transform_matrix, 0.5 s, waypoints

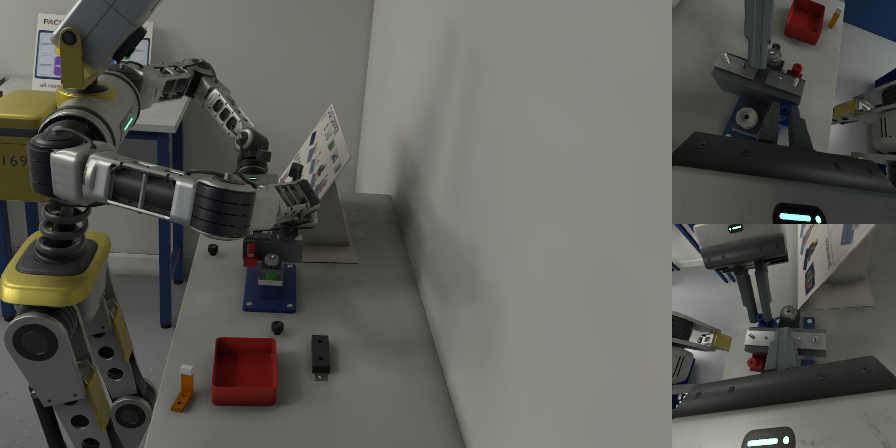R 401 50 147, -18 74 -64, 97 23 0, 0. L 351 99 121, 8 -76 -65, -99 -11 0, 14. Base. Camera 391 -1369 821, 8 90 -42, 100 -5 8
right matrix: -0.148 0.972 -0.181 0.401 0.627 0.233 0.743 0.050 0.765 -0.004 -0.644 0.147; gripper: 0.000
left matrix: 0.072 -0.994 0.080 0.351 -0.641 -0.108 -0.760 0.099 0.764 0.004 -0.645 0.121; gripper: 0.014
base: 0.000 0.000 0.000

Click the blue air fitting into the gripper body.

right matrix: -0.148 0.972 -0.181 0.400 0.627 0.233 0.743 0.050 0.765 -0.004 -0.644 0.135
left matrix: 0.071 -0.994 0.080 0.351 -0.642 -0.107 -0.760 0.099 0.764 0.003 -0.645 0.120; gripper: 0.000
